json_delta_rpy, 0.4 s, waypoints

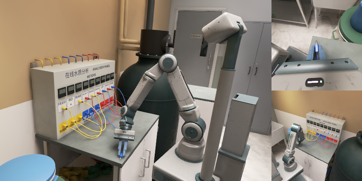R 315 295 16, -33 55 -77, 86 52 0, 14. Base. Camera -225 942 605, 57 -77 -28, -79 -61 7

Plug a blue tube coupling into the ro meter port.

{"arm": {"position": {"x": 88.2, "y": 10.1, "z": 114.1}, "rotation": {"roll": -2.7, "pitch": -1.3, "yaw": -26.0}, "grip": 0.00}, "base": {"forward": -0.1, "left": 0.0, "turn_left": 0.0}}
